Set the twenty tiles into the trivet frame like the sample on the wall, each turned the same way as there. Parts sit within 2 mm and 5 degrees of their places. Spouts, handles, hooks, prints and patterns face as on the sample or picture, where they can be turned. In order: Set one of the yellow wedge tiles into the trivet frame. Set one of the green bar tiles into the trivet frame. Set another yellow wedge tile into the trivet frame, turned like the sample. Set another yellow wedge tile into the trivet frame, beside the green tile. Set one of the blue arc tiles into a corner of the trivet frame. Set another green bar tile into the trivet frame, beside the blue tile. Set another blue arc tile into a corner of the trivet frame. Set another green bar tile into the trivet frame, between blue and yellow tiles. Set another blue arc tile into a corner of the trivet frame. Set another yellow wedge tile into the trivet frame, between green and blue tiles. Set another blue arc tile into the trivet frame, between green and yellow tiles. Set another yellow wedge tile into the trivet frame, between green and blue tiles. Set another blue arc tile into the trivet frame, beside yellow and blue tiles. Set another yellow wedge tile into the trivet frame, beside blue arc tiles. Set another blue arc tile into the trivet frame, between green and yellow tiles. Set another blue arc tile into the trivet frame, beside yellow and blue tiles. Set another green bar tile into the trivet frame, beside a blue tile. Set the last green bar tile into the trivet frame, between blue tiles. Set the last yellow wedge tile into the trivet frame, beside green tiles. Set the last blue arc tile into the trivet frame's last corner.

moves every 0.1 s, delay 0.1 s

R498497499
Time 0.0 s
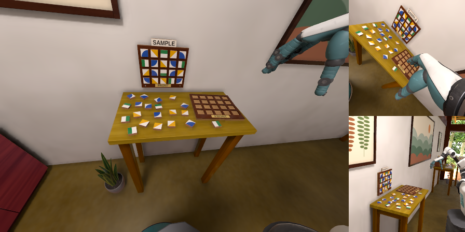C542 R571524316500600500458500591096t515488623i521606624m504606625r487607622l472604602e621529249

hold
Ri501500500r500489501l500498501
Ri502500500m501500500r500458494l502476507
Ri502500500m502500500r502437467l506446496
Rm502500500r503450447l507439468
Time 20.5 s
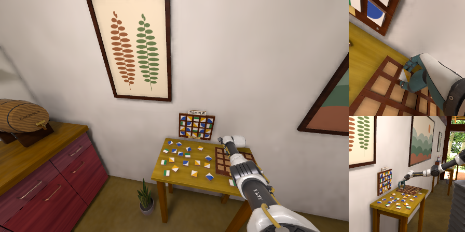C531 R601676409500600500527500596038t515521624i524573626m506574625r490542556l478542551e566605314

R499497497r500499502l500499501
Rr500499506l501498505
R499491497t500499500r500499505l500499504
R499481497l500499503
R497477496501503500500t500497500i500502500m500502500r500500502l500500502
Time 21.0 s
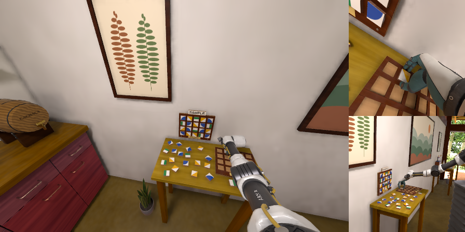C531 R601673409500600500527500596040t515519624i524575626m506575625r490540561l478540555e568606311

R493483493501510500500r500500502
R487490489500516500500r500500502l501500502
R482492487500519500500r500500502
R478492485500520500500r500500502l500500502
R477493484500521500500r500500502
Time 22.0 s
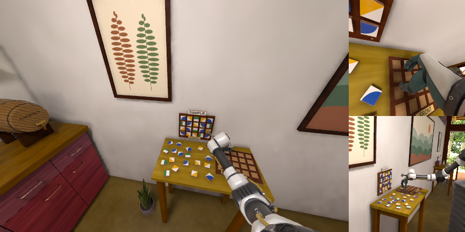C531 R584667397500600500578500563045t515517624i524577626m506577625r490540566l478539559e564621300

R477498485500521500500
R477498485500521500500
R477498485500521500500
R477499484499521500500
R477499484499521500500
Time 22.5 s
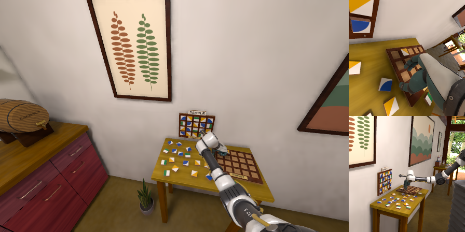C531 R574667391500600501594500534045t515517624i524577626m506577625r490540566l479539560e555623301

R478499484500521500500
R478501484500521500500
R478505485500521500500
R479508486500521500500
R482510487500521500500
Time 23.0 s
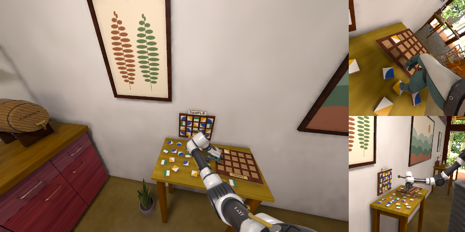C531 R562669383500600501600500495045t515517624i524577626m506577625r490540566l479539560e542623303

R484511488499521501500
R488509491500518501500
R492506494500513500500
R495503495500507500500
R497500497500503500500
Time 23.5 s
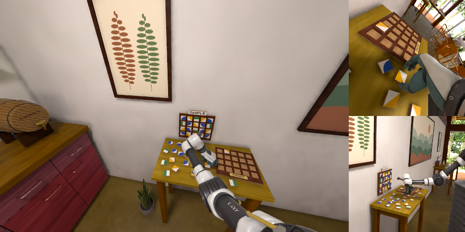C531 R557674380500600500595500469045t515517624i524577626m506577625r490540566l479539560e536621307

hold
R500498499
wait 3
R500498499
R501499500
hold
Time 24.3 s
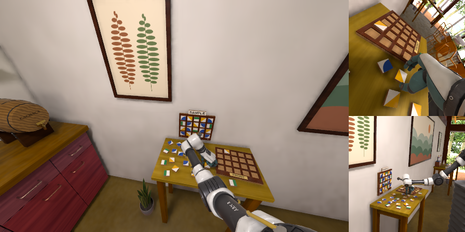C531 R557674380500600500595500468045t515517624i524577626m506577625r490540566l479539560e536620307

R500498499
hold
hold
R500505499
R500512500t500501500i500499500m500499500
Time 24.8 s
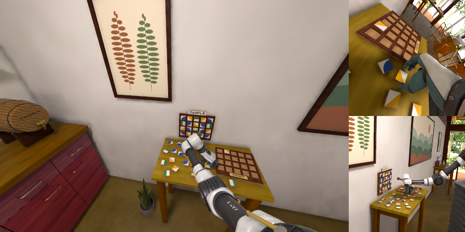C531 R557674380500600500595500468045t515517624i524577626m506577625r490540566l479539560e536620307

R500512500t501506499i499497499m500497499r500500499l500500499
R499506499t500505500i500495500m500495500r500499500l500501500
R499502498t500505500i500495500m500495500r500500501
R500500498t500503500i500496500m500496500r500500501
Rt501500500i500499500m501500500
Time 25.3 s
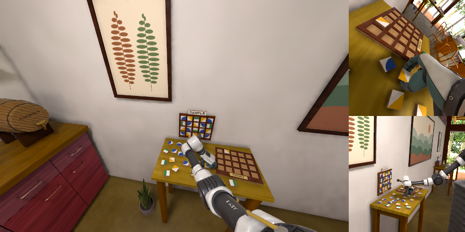C531 R557679380500600500595500468036t515521624i524572625m506572625r490540566l479540560e535619308

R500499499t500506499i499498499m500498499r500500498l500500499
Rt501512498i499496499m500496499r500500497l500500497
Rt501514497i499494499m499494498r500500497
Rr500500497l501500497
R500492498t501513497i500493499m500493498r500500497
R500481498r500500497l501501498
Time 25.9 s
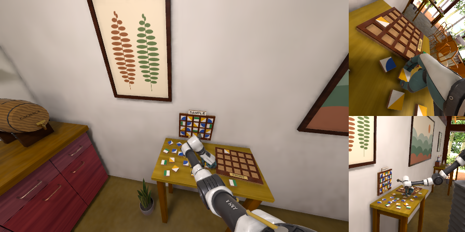C531 R557679380500600500595500468033t515523624i523571625m506571625r490540562l479540556e535619308

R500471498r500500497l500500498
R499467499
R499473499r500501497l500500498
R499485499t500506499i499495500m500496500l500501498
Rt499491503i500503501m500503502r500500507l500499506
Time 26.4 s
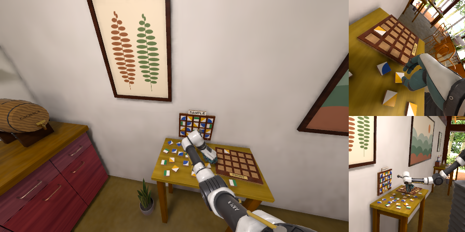C531 R557668380500600501595500468014t516535621i523565624m506565623r490540558l479540553e537620307

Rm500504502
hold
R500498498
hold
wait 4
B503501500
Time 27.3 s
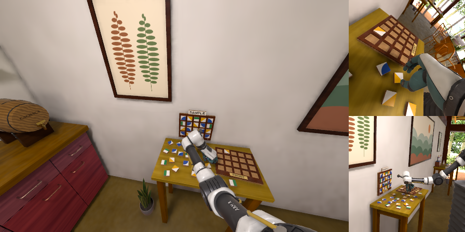C531 R557667380500600500595500468027t515526624i523568625m506568625r490540566l478539560e537620307

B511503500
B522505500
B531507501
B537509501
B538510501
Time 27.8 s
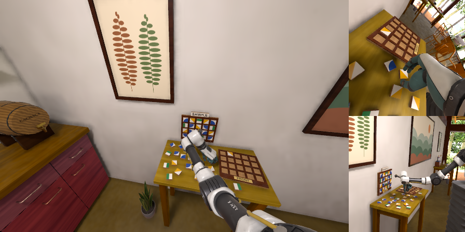C531 R556667381500600501595500468027t515526624i523568625m506568625r490540566l478539560e537620307

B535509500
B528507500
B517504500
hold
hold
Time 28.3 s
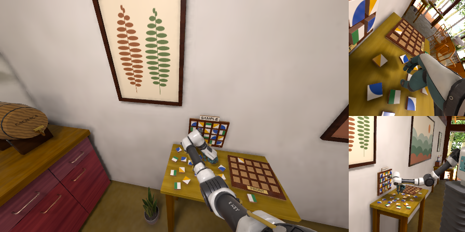C531 R559668379500600500595500468027t515526624i523568625m506568625r490540566l478539560e540620305

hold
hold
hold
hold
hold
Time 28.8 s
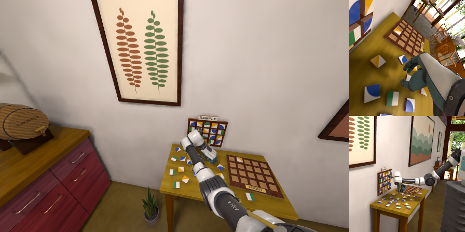C531 R557667380500600500595500468027t515526624i523568625m506568625r490540566l478539560e537620308

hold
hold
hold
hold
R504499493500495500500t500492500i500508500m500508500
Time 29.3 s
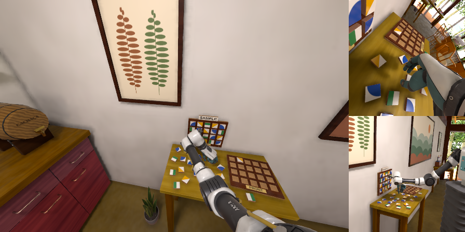C531 R557667380500600500595500468027t515526624i523568625m506568625r490540566l478539560e537620307

R510500486500490500500t500491500i500509500m500509500
R518499477500486500500
R523498471500484500500
R526500468500483500500
R525505469500483500500
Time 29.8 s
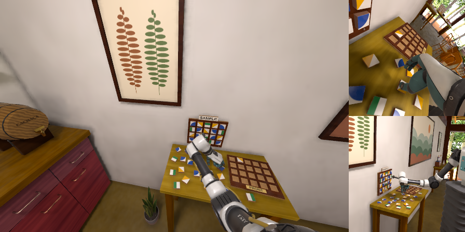C531 R565668371500600500599500487044t515517624i523577625m506577625r490540566l478539560e547628297

R521510473500483500500
R515514479500484500500
R510512486500488500500
R505509491500492500500
R502504496
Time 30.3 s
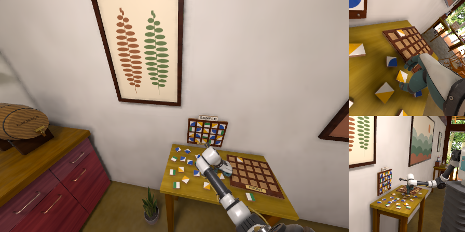C531 R573673361500600500599500513045t515517624i523577625m506577625r490540566l478539560e565632279

hold
hold
R499498500
hold
hold
hold
R499499500
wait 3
R499505500
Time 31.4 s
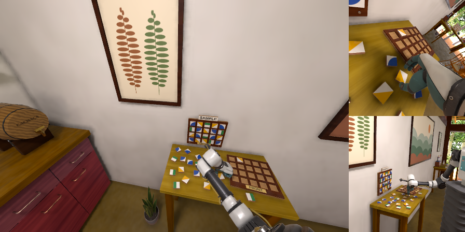C531 R574674361500600500599500515045t515517624i523577625m506577625r490540566l478539560e566632278

R499512500500499499500t500501500
R499512499t500506500i500498500m500498500r500500499l500500499
R499507499i500496500m500496500r499500500l501500500
R499503499t500505500i500496500m500495500
Rt500504500i500496500m500495500r500500501
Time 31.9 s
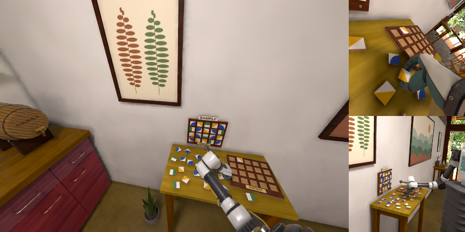C531 R574679361500600500599500515037t515522624i523574625m506574625r490540566l479539559e565633277

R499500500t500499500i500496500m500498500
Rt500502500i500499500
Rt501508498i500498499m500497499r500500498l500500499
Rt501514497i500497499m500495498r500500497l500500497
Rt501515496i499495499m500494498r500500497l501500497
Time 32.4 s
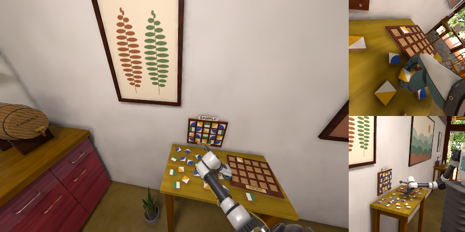C531 R574679361500600500599500515034t515524624i524572625m506572625r490540565l479539559e564633277

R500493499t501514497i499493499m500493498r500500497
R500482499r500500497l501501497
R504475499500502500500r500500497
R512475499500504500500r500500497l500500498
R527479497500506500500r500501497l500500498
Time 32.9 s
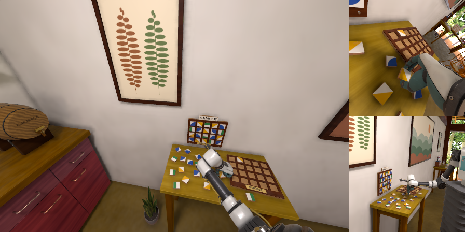C531 R575673361500600500599500514033t515524624i523572625m507572625r490540560l479540555e567632278

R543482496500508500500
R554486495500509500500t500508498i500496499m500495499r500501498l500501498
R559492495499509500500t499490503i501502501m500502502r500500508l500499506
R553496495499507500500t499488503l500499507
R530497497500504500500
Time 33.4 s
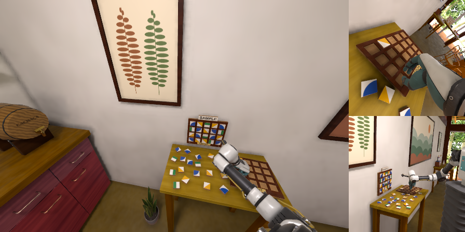C531 R598668359500600500600500500018t516533623i523566624m506566624r491540562l479539556e587619279

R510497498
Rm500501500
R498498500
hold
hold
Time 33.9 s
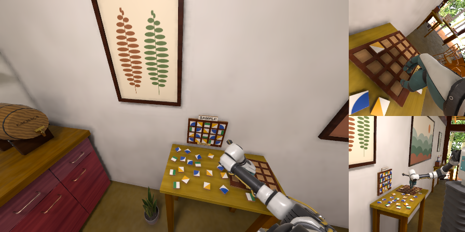C531 R603667358500600500600500498027t515526624i524568625m506568625r490540566l479539560e594613279

hold
hold
hold
R488498503500496500500t500491500i500509500m500508500
R475499508500491500500
R460499513500487500500
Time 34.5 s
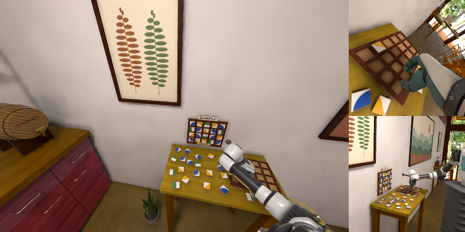C531 R601667359500600500600500501036t515521624i524573625m506573625r490540566l479539560e593614279

R449499517500486500500
R443498519500486500500m500501500
R442499520500486500500
R442499520500485500500
R443499520501485500500
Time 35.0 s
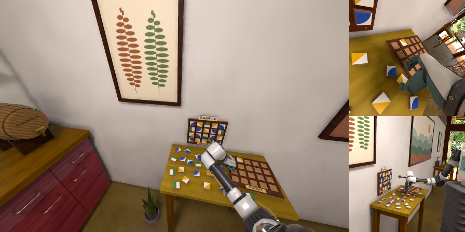C531 R576667368500600499597500525045t515517624i524577625m506577625r490540566l479539560e571628282

R444498519501486500500
R443499519501486500500
R443499519500485500500
R443499519500485500500
R443498519500486500500
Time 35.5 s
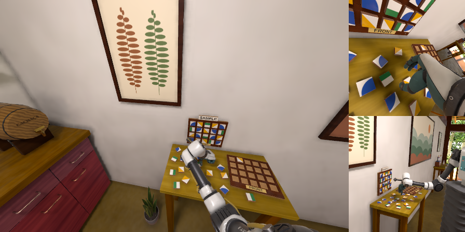C531 R548667378500600499587500548045t515517624i524577625m506577625r490540566l479539560e545633287

R443498519501486500500
R443498519501486500500
R443499518501485500500
R443500518500485501500
R445502518500486501500
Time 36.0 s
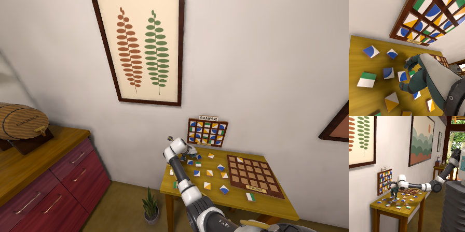C531 R517668388500600499571500570045t515517624i524577625m506577625r490540566l479539560e521628294

R452508516501486500500
R461514512501486500500
R473515507501489500500
R484511504501493501500
R493506501
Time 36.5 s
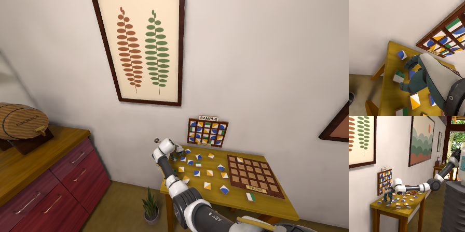C531 R501673394501600500556500583045t515517624i524577625m506577625r490540566l479539560e512623297

hold
hold
R500498499500500500500
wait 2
R500507498500497500500
R500515498500495500500
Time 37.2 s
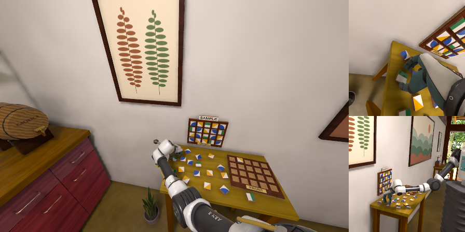C531 R499675395500600500555500584045t515517624i524577625m506577625r490540566l479539560e511623297

R501517497500496500500
R500511498
R500505499
hold
hold
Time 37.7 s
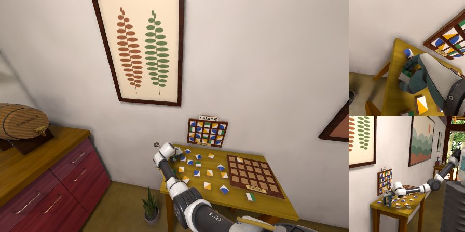C531 R500680395500600500551500586045t515516624i524577625m506576625r490540566l479539560e512623297

R499499498t500501500
R499496498
Rt501506500i500498500m500498500r500500499l500500499
Rt501511499i500495500m500495499r500500497l501500497
Rt501515498i499493500m500493499
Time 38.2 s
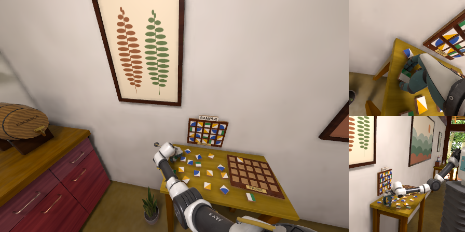C531 R500680395500600500551500586041t515519624i524576625m506576625r490540566l479539559e512623297

Rt499497500i500500501m500500501r500500501l500500501
R500498499t499498500i500499500m500500501
Rt500505499i500497499m500497499r500500501l500500501
Rt501513498i500494499m500494498r500500497l501500498
Rt501514498i499494499m500494498
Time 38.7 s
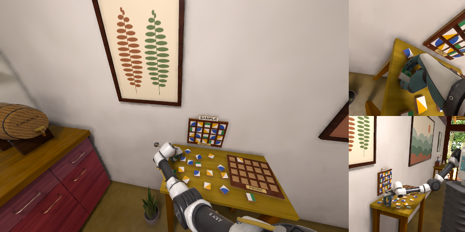C531 R500680395500600500551500586035t515523624i524573625m506573625r490540565l479539559e512623297

Ri499493499m500494499r500500497l501500497
Rm499493498r499500497
Rt501512497i500492498l500500498
Rt501513497i500493499r500500497l500500498
hold
